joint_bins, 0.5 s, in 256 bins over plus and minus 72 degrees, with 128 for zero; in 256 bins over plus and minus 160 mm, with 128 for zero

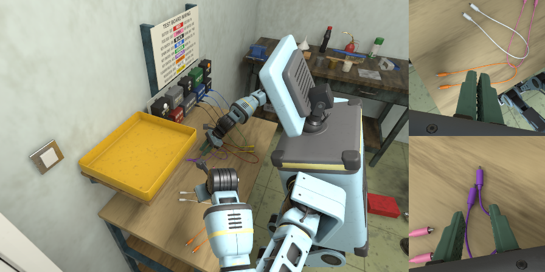R joints 107 38 -101 105 59 -43 35, 563 -72 61, 44 44 -78, 71 -70 0, 30. L joints 118 87 -65 140 -74 83 -164, 352 299 276, 34 -28 -90, -64 -77 0, 4. Torso joints 427. Base. Camera 143 738 981, 34 -67 -66, -89 -46 1

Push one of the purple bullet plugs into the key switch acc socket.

126 124 129 129 115 119 149 71 128 128 128 128 128 128 128 16 127 128 128 128
